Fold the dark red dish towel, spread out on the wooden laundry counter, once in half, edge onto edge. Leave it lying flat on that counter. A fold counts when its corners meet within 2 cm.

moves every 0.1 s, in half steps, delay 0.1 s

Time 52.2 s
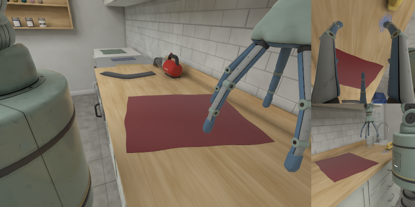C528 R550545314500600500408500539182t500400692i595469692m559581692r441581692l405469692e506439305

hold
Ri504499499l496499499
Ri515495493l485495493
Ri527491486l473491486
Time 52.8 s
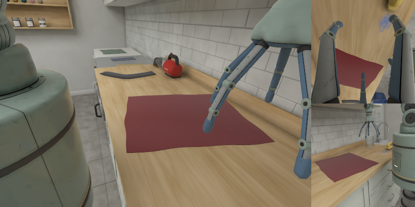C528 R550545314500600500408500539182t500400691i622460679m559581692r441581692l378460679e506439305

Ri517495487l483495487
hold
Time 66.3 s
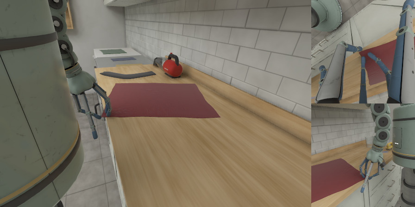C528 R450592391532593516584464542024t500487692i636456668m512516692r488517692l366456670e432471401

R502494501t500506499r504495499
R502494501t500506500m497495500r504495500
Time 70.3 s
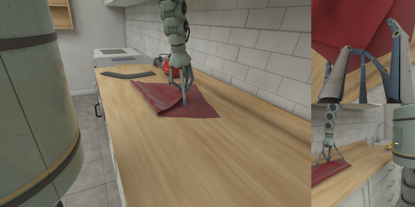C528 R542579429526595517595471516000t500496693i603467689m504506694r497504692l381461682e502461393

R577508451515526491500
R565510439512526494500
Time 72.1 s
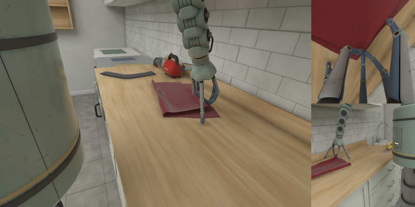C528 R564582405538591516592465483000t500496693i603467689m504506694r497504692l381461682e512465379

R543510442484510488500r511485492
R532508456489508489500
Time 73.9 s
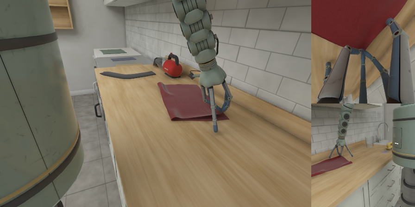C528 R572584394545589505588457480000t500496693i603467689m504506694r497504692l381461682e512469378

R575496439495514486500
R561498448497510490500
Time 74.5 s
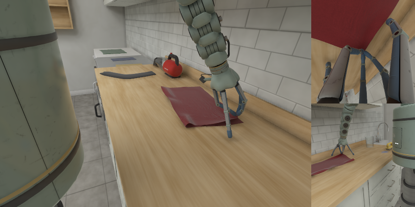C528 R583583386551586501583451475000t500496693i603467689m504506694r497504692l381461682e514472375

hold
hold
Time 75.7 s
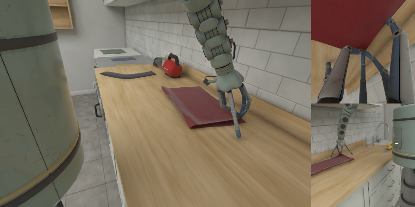C528 R588586388549587499587451491000t500496693i603467689m504506694r497504692l381461682e521477373

R500504500500496500500
hold
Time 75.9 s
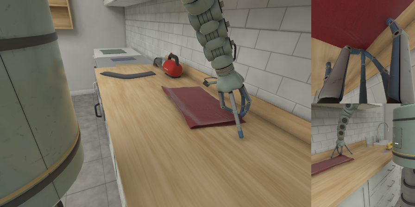C528 R588587388549587499587451493000t500496693i603467689m504506694r497504692l381461682e521477373

hold
hold
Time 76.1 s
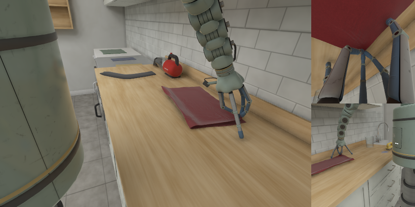C528 R588586388549587500587451494000t500496693i603467689m504506694r497504692l381461682e521477373

R500500500
hold
R503500500t500507494i508497497m495493494r503496496l496499497
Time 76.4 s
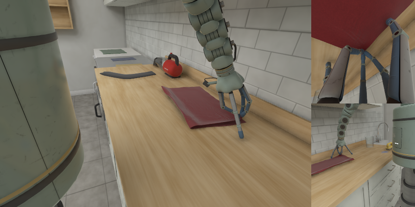C528 R588586389549587500587451494000t500496693i603467689m504506694r497504692l381461682e521477373

R506500499t500478499i519494490m511516498r487518500l494498495
R508500499t500465500i524492485m519527499r479529501l485495488
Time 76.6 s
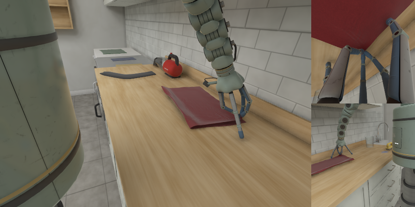C528 R589586388549587500587451494000t500495692i608465687m505507693r497505691l380461681e521477372

R510500500t500458501i519494487m524534500r475535501l485495488
R510498500t500472500i517494487
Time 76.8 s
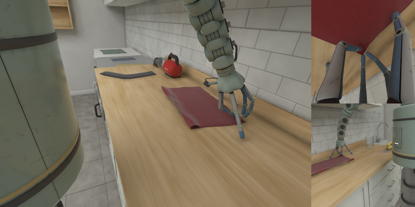C528 R590587388549587499587451494049t500469692i624460677m518525692r482525693l374459676e522478372

R509498502t500479500i512496491l495498495
R507502501t500482500l495498495
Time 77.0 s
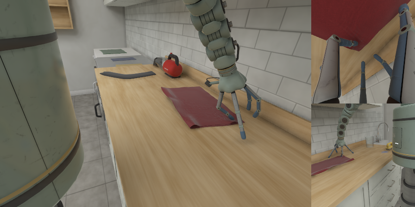C528 R591586388549587500587451494081t500459691i635456669m529540692r471540692l366456670e522478371

R506504499498500499500t500483501
R504500498498500496500t500484501l495498495
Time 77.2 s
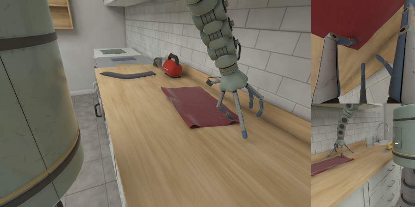C528 R592585388549587500587451494087t500454690i638455666m530542692r470541692l366457670e522478371

R501494498499500494500t500485501l495498495
R497484498499500492500t500486501
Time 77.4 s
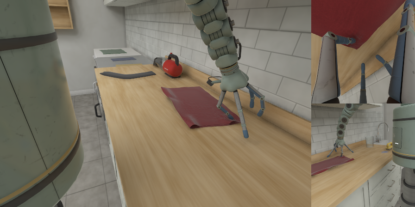C528 R593584388550586499586450494090t500449690i638455666m530542692r470541692l365456669e522477372

R487474500500500490500t500490501
R469468504t500496501
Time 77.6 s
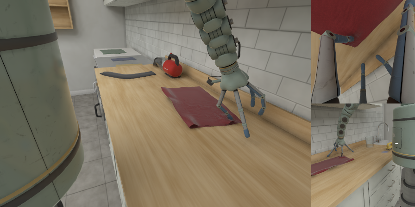C528 R593582388553585500585447494097t500439691i638455666m530542692r470541692l364456667e520474374

R450466502t500507501
R437466489495494504500t500510500
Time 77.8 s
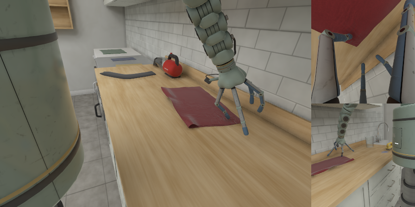C528 R589578388555584500584446494097t500438692i638455666m530542692r470541692l363456667e516469376

R425474472488488509500t500509500
R419474467487482513500
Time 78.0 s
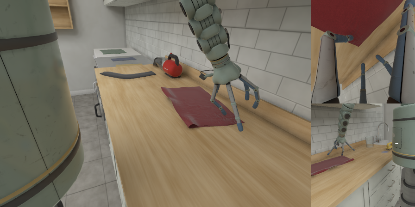C528 R581575387553585500585447498092t500446692i638455666m530542692r470541692l363456667e511464375

R412474472488480516500t500502500
R407474493488478519500
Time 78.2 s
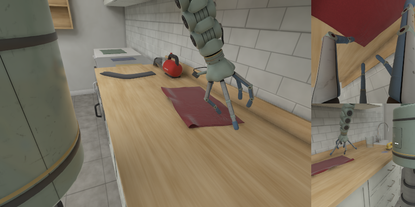C528 R572573384549587501587451506091t500448692i638455666m530542692r470541692l363456667e508458370

R407474509489476517500
R409474523491476518500
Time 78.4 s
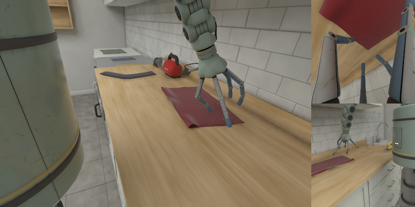C528 R562571384543590502589457515090t500449692i638455666m530542692r470541692l363456667e506453367

R411472532492476517500
R416474533494476518500
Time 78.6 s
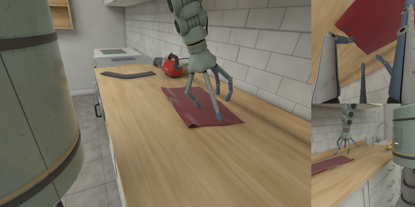C528 R551568387538592503590462524090t500449692i638455666m530542692r470541692l363456667e504448366

R415476535494476518500
R413478534495476516500
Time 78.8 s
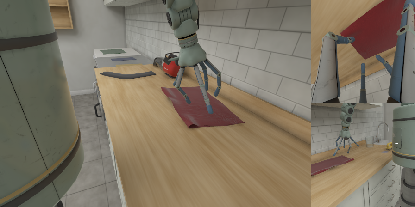C528 R542566392532594505589468533090t500449692i638455666m530542692r470541692l363456667e503444368

R415476535498476516500
R416478533498476516500
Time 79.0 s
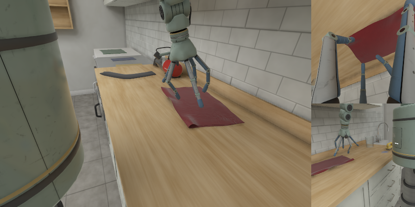C528 R532563397527596507587473541090t500449692i638455666m530542692r470541692l363456667e501440370

R420478531498476516500
R425480531499478514500
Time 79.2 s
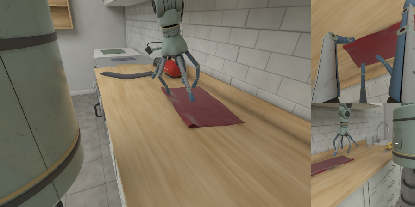C528 R522562401521597508584478549090t500449692i638455666m530542692r470541692l363456667e498437372

R432480528500480513500
R440484524500482513500
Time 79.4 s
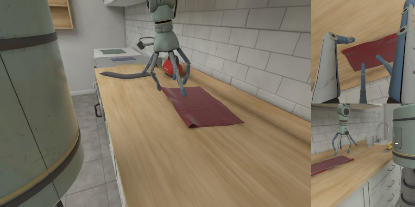C528 R514559405516598510581481555090t500449692i638455666m530542692r470541692l363456667e496435373

R448488521500486510500
R467494513499492507500
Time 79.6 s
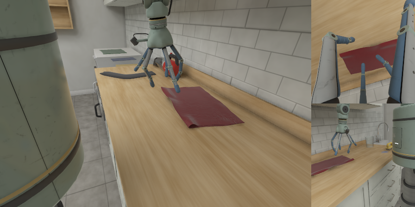C528 R508558407511599511578485560090t500449692i638455666m530542692r470541692l363456667e494434374

R488498503500496503500
hold
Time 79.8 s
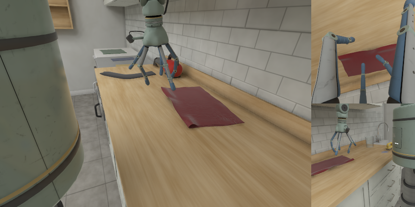C528 R505557409509599511577486562090t500449692i638455666m530542692r470541692l363456667e494434374

hold
hold
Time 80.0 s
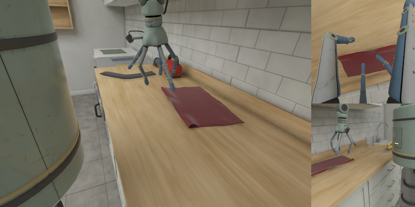C528 R505557408509599511577486562090t500449692i638455666m530542692r470541692l363456667e494434374

hold
hold
hold
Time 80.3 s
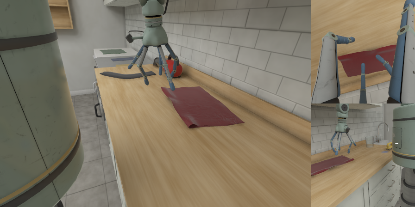C528 R505557408509599511577486562090t500449692i638455666m530542692r470541692l363456667e494434374

hold
hold
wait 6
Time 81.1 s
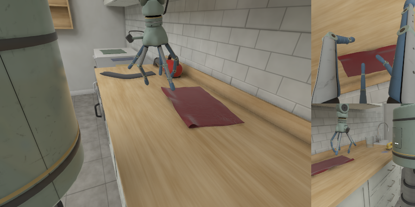C528 R505557408509599511577486562090t500449692i638455666m530542692r470541692l363456667e494434374

done
